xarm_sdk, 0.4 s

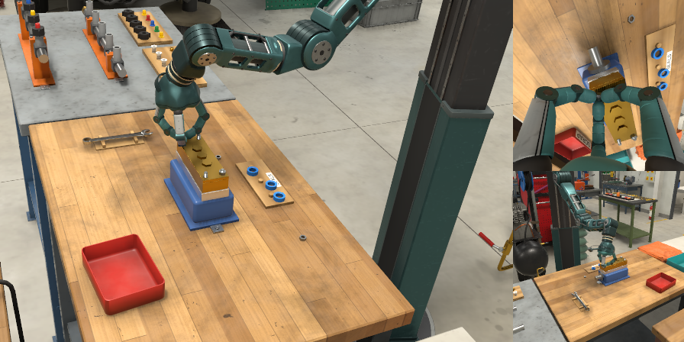R 562 179 118, -12 1 -99, -84 53 11, 9, tips 0 -13 136, 12 7 136, -10 6 136. Base. Camera 582 1321 807, -14 -82 -55, -99 10 9
arm.set_servo_cartesian([562.0, 178.8, 117.8, 173.9, -3.3, -121.8])
arm.set_gripper_position(50)
arm.move_thumb(0.0, -12.8, 136.3)
arm.move_index(11.6, 6.7, 136.4)
arm.move_middle(-10.2, 5.9, 135.9)
base.move(0.0, 0.0, 0.0)

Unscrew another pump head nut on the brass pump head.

arm.set_servo_cartesian([563.0, 178.6, 116.8, 174.3, -3.3, -85.0])
arm.set_gripper_position(0)
arm.move_thumb(0.0, -7.3, 132.8)
arm.move_index(3.5, 1.6, 130.4)
arm.move_middle(-3.7, 1.9, 131.4)
base.move(-0.1, 0.0, 0.0)
